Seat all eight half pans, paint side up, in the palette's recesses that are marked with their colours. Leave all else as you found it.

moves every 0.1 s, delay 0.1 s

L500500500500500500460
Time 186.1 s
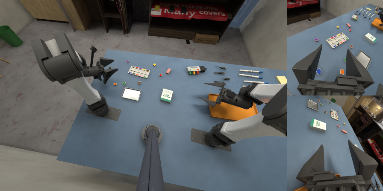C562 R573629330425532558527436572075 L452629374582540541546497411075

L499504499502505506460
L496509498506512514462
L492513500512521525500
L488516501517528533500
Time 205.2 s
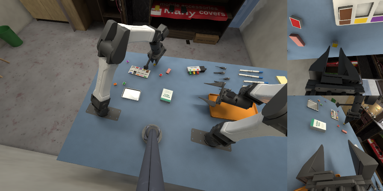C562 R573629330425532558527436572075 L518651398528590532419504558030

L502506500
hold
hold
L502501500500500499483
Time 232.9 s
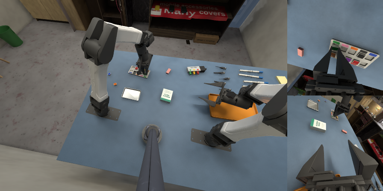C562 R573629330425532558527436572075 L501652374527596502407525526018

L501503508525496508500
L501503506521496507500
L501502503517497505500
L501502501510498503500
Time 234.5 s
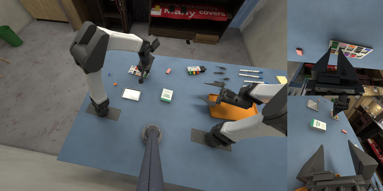C562 R573629330425532558527436572075 L499649373517594531404508526023

L413486471499456504500
L408496468499452504510
L413503469499454503500
L422507472500460503500
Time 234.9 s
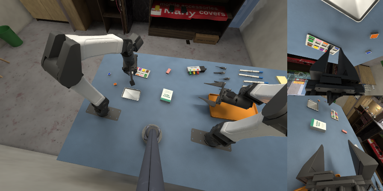C562 R573629330425532558527436572075 L475643366502594535401507488033

L435509479501470502500
L447511485502479501500
L463513491502488500500
L477513494502495499500
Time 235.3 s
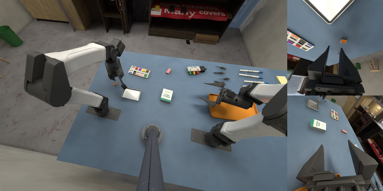C562 R573629330425532558527436572075 L455646359490593534410506457033

L489510498501499498500
L497505500501500498500
L501502501
L502500501
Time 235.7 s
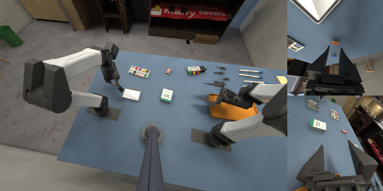C562 R573629330425532558527436572075 L450649357489593534412506454033

hold
hold
L501505503501500499500
L501510505502499499500
L501513505502499500500
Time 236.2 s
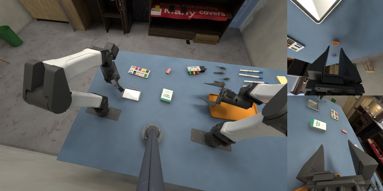C562 R573629330425532558527436572075 L450649357489593534412506453033

L501513505
L501510504501499500500
L500508502
hold
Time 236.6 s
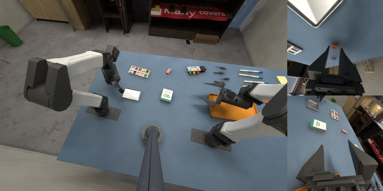C562 R573629330425532558527436572075 L450653357488594533412506453033

hold
hold
L500500502501499500483
hold
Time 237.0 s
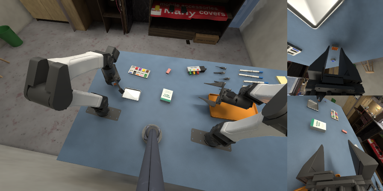C562 R573629330425532558527436572075 L450654357488594534412506453029

hold
hold
L499500502501499500497
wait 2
L509488498496508497500
L521477498492517494500
L544469510490532488500
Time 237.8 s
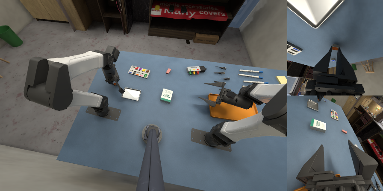C562 R573629330425532558527436572075 L451653358489594534411506454018

L563471520488545483500
L571480525485551481500
L570489527484552482500
L562497523484546485500
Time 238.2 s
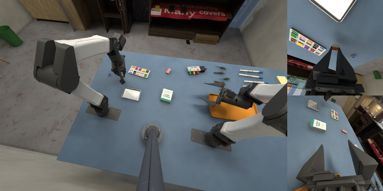C562 R573629330425532558527436572075 L467645366512596524402515487018

L552503519485538489500
L542507515488529493500
L533510513490520495500
L526512512494512497500
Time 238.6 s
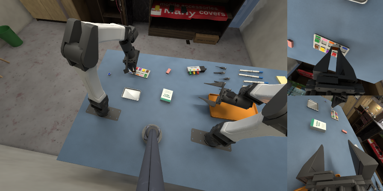C562 R573629330425532558527436572075 L483646375527596505405525519018

L520512512497505498500
L513509508
L507505504
L504502502500500499500
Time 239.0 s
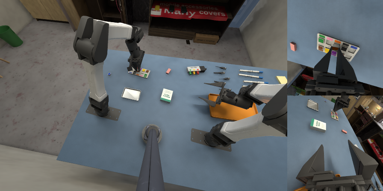C562 R573629330425532558527436572075 L489649378528596500407527525018

hold
L502500501
hold
L502501501
L500504501
L498507500499501500500
L498509500
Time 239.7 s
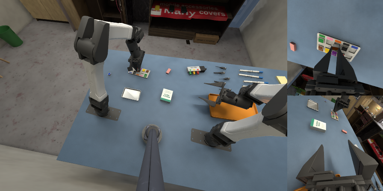C562 R573629330425532558527436572075 L489650379528596500407527524018

L499508500
L499505502
L498503504
L498501505
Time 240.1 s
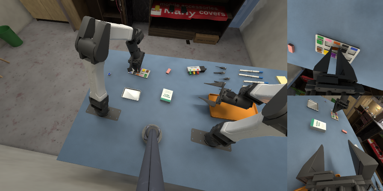C562 R573629330425532558527436572075 L488652379527596499407527524018

L499501507501501500500
L501502510505499501500
L502503512511498503500
L501503512517497505500
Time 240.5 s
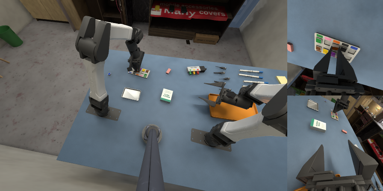C562 R573629330425532558527436572075 L488652380527596500407527525018

L501502512522496507500
L501501511524496508500
L501501508524496508500
L501501505521496507500
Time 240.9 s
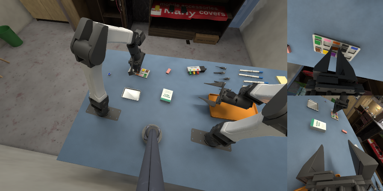C562 R573629330425532558527436572075 L488653380522596515406517528018

L501501503517497505500
L500501501511498503500
L500501499505499501500
hold
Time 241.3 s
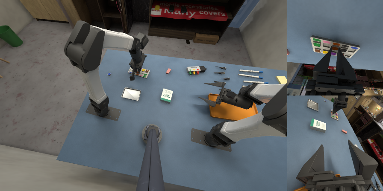C562 R573629330425532558527436572075 L488653379517594530405508529018

L500500499500499500500
hold
hold
L500501499500499500505
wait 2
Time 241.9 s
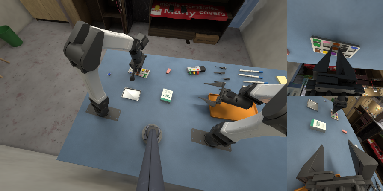C562 R573629330425532558527436572075 L488653379517594531405508529023

L500500499
L495494498499496501500
L487484495498492502500
L474476495497481503500
L460474496499467502500
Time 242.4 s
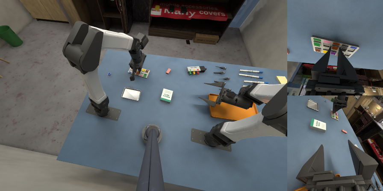C562 R573629330425532558527436572075 L487651379516594531404508526023

L447480497499453502500
L438487495499442502500
L435494495499436502510
L435497495500433502500
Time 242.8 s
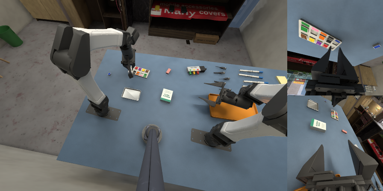C562 R573629330425532558527436572075 L473644380503594535401508487023

L437500495500434502500
L439501496500437501500
L443504496500443501500
L448506496499451501500
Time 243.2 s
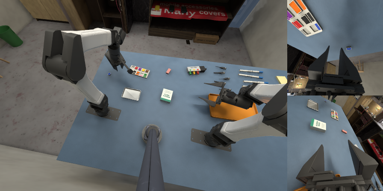C562 R573629330425532558527436572075 L455644379481594530427507433033

L455508497500460501500
L463509501501470501500
L471511502501480500500
L480512503501490499500
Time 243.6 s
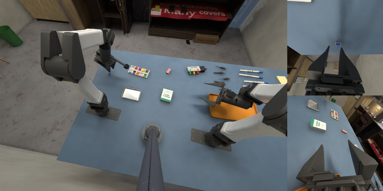C562 R573629330425532558527436572075 L441646379471594520458507410033

L487511503
L494508502501500499500
L498504501500501499500
L501502501
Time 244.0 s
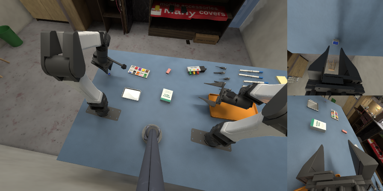C562 R573629330425532558527436572075 L437649379470594518464507407033

hold
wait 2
L499505503501500500500
L498510505502499501500
L497513505
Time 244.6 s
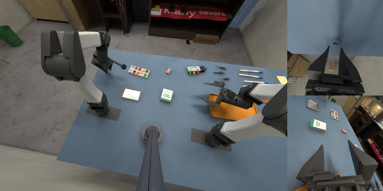C562 R573629330425532558527436572075 L437650379470594518464506407033

L498513504
L498511503502499501500
L498508501501499501500
L498505501
